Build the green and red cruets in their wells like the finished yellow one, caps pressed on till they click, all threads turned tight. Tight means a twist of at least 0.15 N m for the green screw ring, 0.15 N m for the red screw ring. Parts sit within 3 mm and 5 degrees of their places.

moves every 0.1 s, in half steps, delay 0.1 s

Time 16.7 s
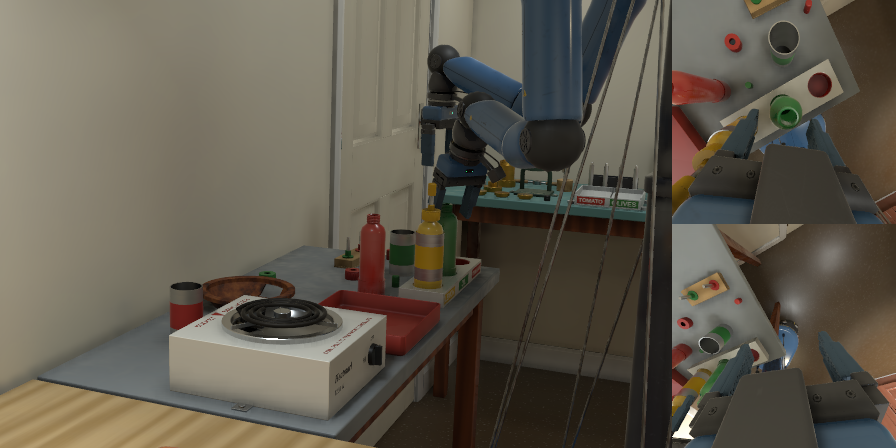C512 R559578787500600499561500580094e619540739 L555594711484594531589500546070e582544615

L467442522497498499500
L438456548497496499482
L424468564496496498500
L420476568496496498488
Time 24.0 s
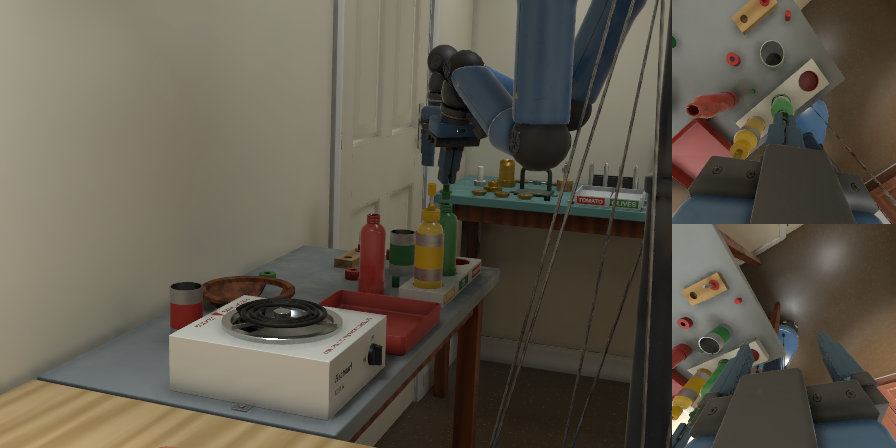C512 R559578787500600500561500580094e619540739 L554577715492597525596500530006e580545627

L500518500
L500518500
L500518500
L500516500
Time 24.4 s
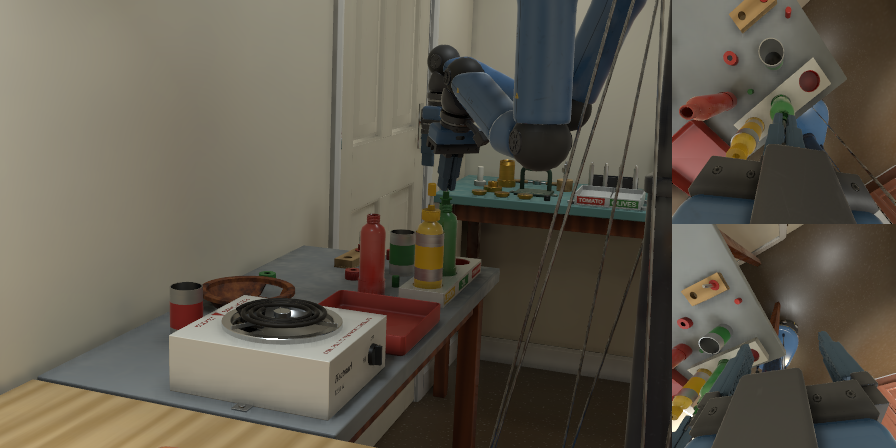C512 R559578787500600500561500580094e619540739 L554580715492597525596500530006e580545626

hold
hold
hold
L498502501500502500517
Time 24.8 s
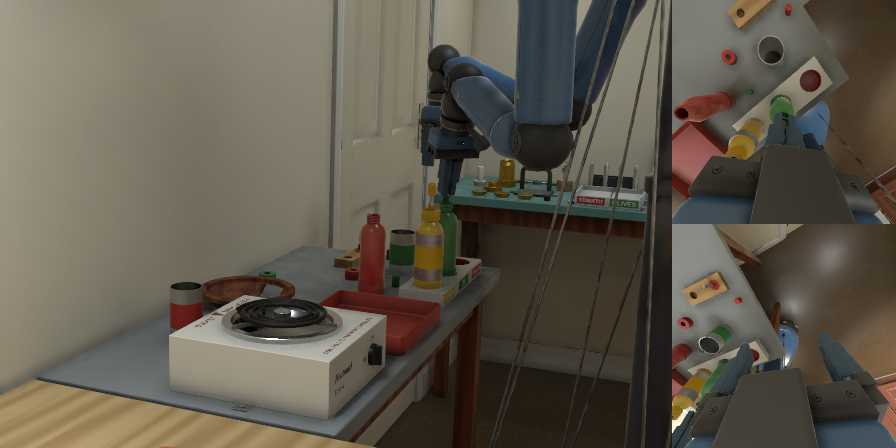C512 R559578787500600500561500580094e619540739 L554583715492597525596500530006e580545626

hold
hold
hold
L500500500
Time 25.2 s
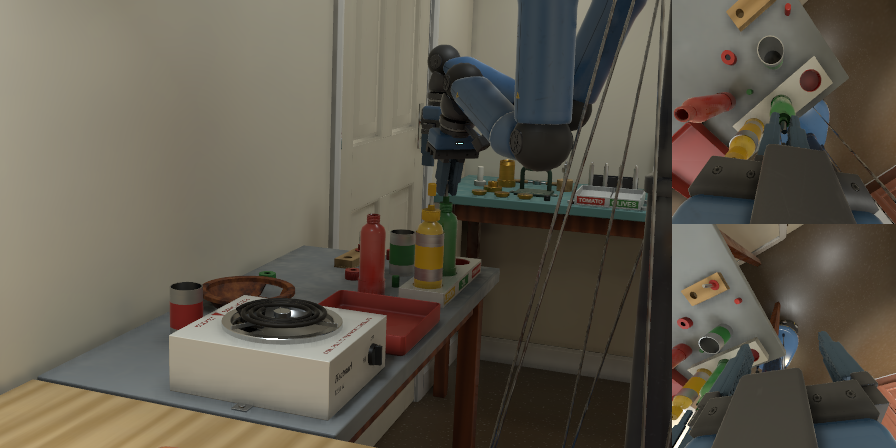C512 R559578787500600500561500580094e619540739 L554583715493597524596500529015e580545626

hold
hold
hold
L502486496
L501470495
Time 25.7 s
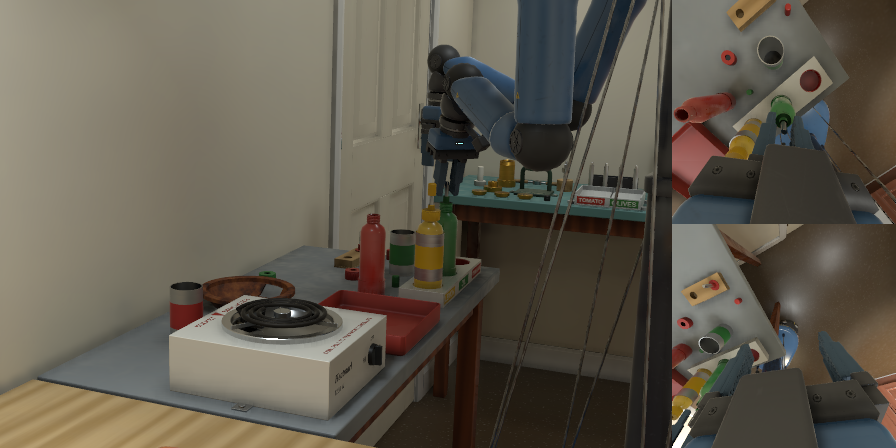C512 R559578787500600500561500580094e619540739 L554583715493597525596500529023e580545626

L497452488500498500500
L484442484503498501505
L449456488503494501500
L414480495503488501511
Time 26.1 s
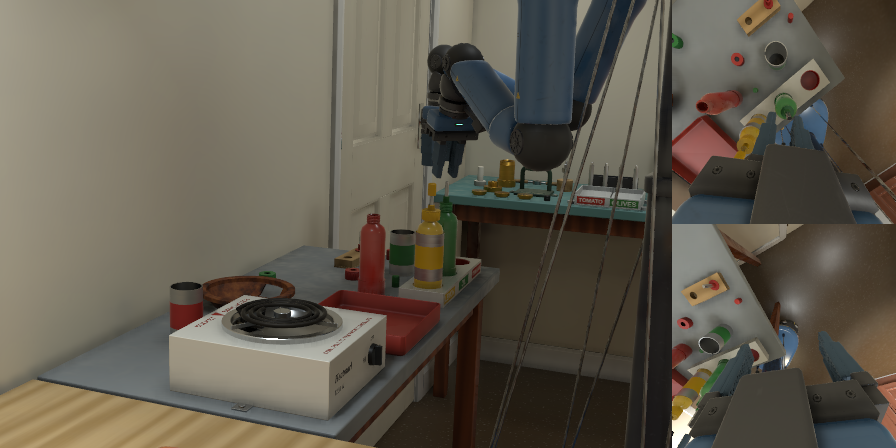C512 R559578787500600500561500580094e619540739 L551572712492596526595500530023e580545626

L393494500505484504500
L387498502508482505517
L387500502508482505500
L387500502505482504505
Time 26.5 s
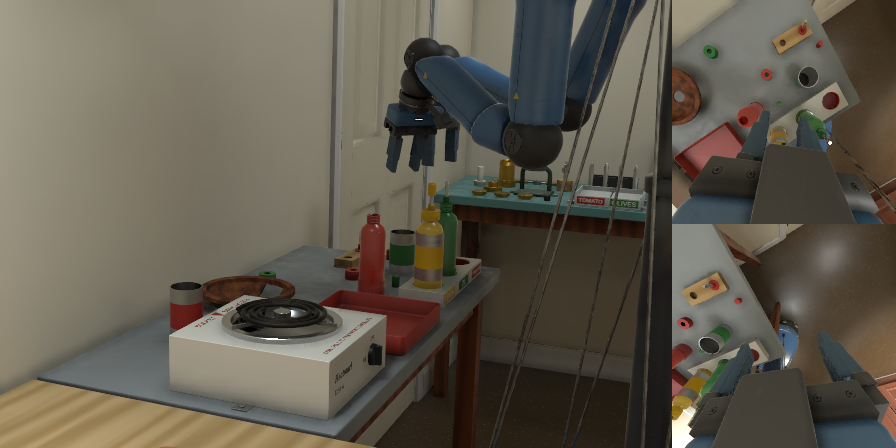C512 R559578787500600500561500580094e619540739 L531571712488595528592500540040e578546633

L389498500505482504500
L389500500508482505506
L387508502508482505500
L390518502506482506504
